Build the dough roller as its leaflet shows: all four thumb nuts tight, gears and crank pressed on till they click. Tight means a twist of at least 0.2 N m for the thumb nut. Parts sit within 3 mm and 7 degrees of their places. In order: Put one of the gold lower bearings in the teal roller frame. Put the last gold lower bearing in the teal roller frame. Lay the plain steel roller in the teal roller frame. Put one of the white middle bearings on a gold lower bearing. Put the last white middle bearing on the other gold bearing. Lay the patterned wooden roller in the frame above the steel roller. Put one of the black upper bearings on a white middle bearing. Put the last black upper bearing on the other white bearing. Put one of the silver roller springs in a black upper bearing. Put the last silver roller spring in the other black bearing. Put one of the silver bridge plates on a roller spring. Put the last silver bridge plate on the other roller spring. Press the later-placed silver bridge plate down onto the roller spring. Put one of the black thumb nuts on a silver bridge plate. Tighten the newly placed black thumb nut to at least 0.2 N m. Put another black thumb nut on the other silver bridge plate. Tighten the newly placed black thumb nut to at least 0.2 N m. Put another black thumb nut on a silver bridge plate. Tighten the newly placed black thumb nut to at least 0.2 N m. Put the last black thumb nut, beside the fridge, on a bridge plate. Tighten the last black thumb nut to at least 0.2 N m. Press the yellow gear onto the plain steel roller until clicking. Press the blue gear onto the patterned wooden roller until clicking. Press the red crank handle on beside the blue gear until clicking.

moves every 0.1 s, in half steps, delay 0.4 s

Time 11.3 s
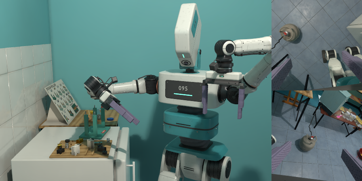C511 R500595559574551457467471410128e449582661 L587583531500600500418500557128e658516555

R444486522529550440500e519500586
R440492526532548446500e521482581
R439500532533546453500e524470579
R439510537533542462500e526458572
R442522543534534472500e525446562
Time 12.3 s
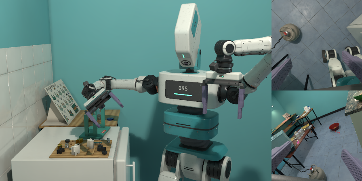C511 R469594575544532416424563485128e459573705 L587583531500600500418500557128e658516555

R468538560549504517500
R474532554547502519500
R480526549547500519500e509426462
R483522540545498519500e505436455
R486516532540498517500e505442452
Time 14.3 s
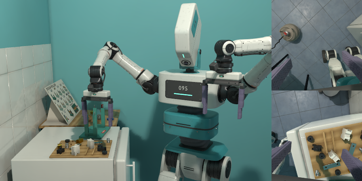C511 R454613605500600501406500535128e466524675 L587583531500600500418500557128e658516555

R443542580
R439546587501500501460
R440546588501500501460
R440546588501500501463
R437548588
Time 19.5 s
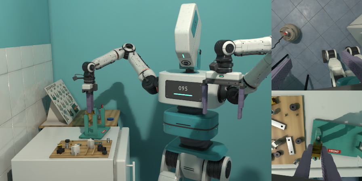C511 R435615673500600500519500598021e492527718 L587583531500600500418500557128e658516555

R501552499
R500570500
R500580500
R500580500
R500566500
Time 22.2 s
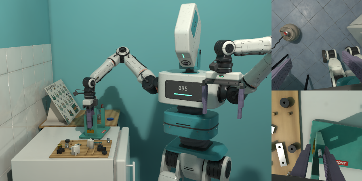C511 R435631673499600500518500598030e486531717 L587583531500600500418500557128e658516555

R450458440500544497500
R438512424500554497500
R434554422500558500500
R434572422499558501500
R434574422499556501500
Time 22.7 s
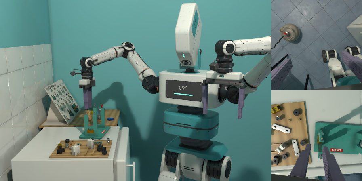C511 R429606666499600500535500594030e487525713 L587583531500600500418500557128e658516555

R435572424499556501500
R435572427499556501500
R435570427497556503500
R438570430498554504500
R455566449500538503500
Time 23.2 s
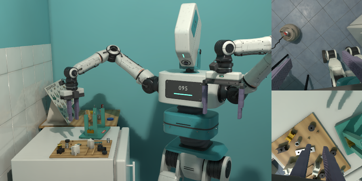C511 R412623645501600501578499562030e465531690 L587583531500600500418500557128e658516555

R474558472499520501500
R489536491497510503500
R496516498
hold
hold
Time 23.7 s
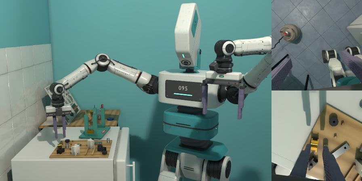C511 R399641629501600501596499528030e454542668 L587583531500600500418500557128e658516555

hold
R499516501500498500500
R499532501
R499536501
R500532500
R500518500
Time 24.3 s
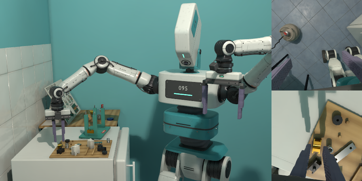C511 R398643629500600500597500526030e454544667 L587583531500600500418500557128e658516555

R500506500
hold
R500500500500500500470
hold
hold
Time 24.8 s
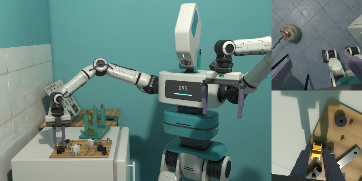C511 R398650629500600500596500527030e452547666 L587583531500600500418500557128e658516555

hold
hold
hold
hold
hold
R500472500
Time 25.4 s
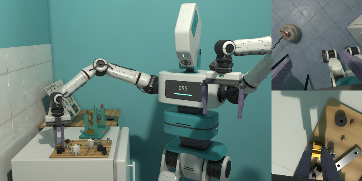C511 R398650629500600500596500527021e452547666 L587583531500600500418500557128e658516555

R500438500
R503404500
R504386504500498500500
R511382517500492500500
R520392539501486499500
R536416568501476499500
R547444592501466499500
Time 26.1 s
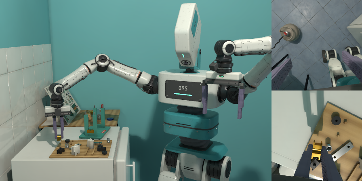C511 R398632629499600499596501527021e456538670 L587583531500600500418500557128e658516555

R555466604501462499500
R558480607501460499500
R560484608503458497500
R559484611504458499500
R558484613504460499500
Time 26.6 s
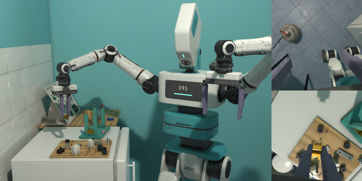C511 R408611649499600499586502551021e468529694 L587583531500600500418500557128e658516555

R559484611501460499500
R558484610501458499500
R557482611503458497500e581518558
R558482610503460497500e575552569
R557488608501460499500e571578571
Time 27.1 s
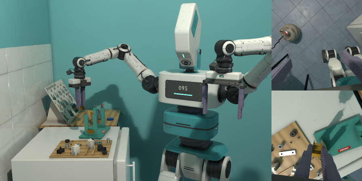C511 R424607679499600499560502580021e489528717 L587583531500600500418500557128e658516555

R551512602501462499500e567566552
R545536587504468499500e557544532
R528550551504482499500
R509552519501494499500
R500534503
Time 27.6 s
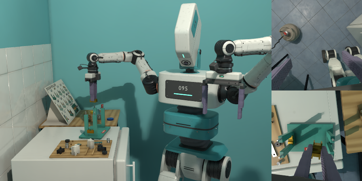C511 R439605708499600499526502596021e510542735 L587583531500600500418500557128e658516555

R499512501
R500502500
hold
hold
R500498500
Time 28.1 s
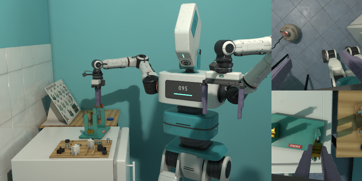C511 R443615715500600500518500598021e515546737 L587583531500600500418500557128e658516555

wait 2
R501506499
R503516497
R501524499
R500534500
R500554500
R500570500
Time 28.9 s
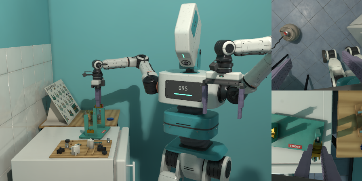C511 R443616715500600500518500598021e515547737 L587583531500600500418500557128e658516555

R500578500e493524507
R500578500e488524505
R500564500e490520504
R500546500
R500524500
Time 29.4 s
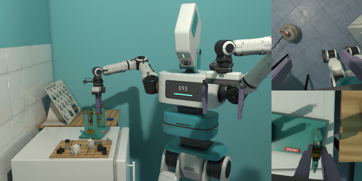C511 R443628715500600500518500598021e514549738 L587583531500600500418500557128e658516555

hold
R500500500
hold
R500500500500500500515
R500500500500500500509
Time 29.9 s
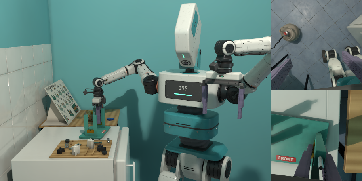C511 R443644715500600500518500598021e511554739 L587583531500600500418500557128e658516555

hold
hold
hold
hold
hold
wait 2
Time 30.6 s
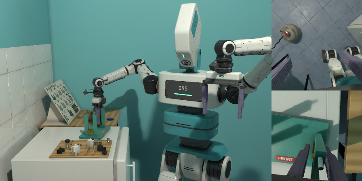C511 R443644715500600500518500598030e511554739 L587583531500600500418500557128e658516555

R500468500
R500432500
R501402501e519476496
R501384501e517474495
R500374506500504500500e510468490
R498380515500510500500
R494418552499528499500
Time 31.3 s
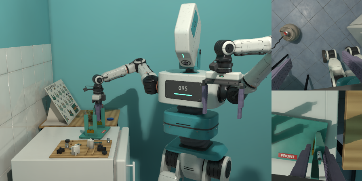C511 R443634715500600500518500598030e514550739 L587583531500600500418500557128e658516555

R488466593499546499532
R484514613499556499500
R484546615500560500500
R484558615501560499500e480528508
R483560617503560500500
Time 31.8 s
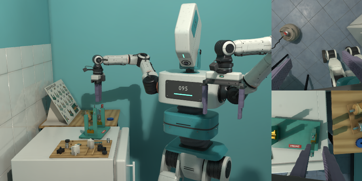C511 R442605723499600500533500594030e516543736 L587583531500600500418500557128e658516555

R483564617503560500500
R483562614503558500500
R485556604501552501500
R486550594504548502500
R490548577504540502500
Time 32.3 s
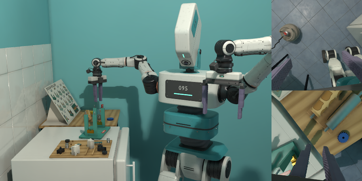C511 R437618755500600499579501562030e509550738 L587583531500600500418500557128e658516555

R491552552503526500500
R493544528503514500500
R494526511
R498510504
hold
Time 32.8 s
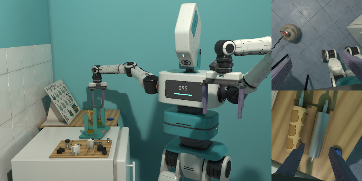C511 R434632780499600499598501522062e493563735 L587583531500600500418500557128e658516555

hold
hold
R500524500
R499546501
R497554500
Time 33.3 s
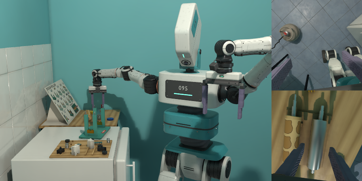C511 R434637782499600500598501518062e492565735 L587583531500600500418500557128e658516555

R500548500
R500528500501500499500
hold
R500500500
R500500500500500500460
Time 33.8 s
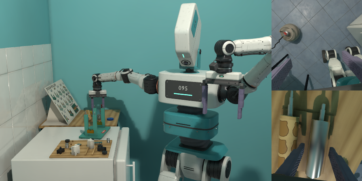C511 R433648782499600500598501518062e491570735 L587583531500600500418500557128e658516555

R500500500500500500460
R500500500500500500460
R500500500500500500460
R499500501500500500490
R500500500500500500490
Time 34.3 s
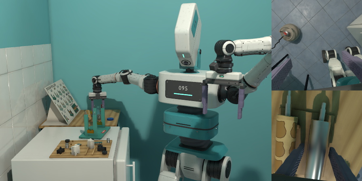C511 R433649782500600500598500518050e491571734 L587583531500600500418500557128e658516555

R500500500500500500490
hold
hold
hold
hold
R500472500
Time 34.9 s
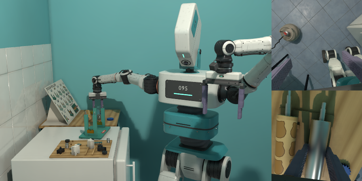C511 R433649782500600500598500518043e491571734 L587583531500600500418500557128e658516555

R500440500
R503406500
R502384496
R502380482499502501500e514444498
R504390463499504501500
R505412435500508500500
R506436410500512500500
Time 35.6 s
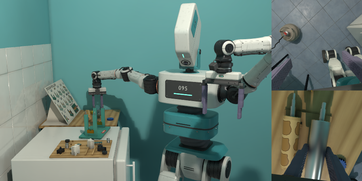C511 R433634782500600500598500518043e491561734 L587583531500600500418500557128e658516555

R507458393499512501500
R507470384497514500500
R509476380497514500500
R507478379497514500500e529470493
R507478379497514500500
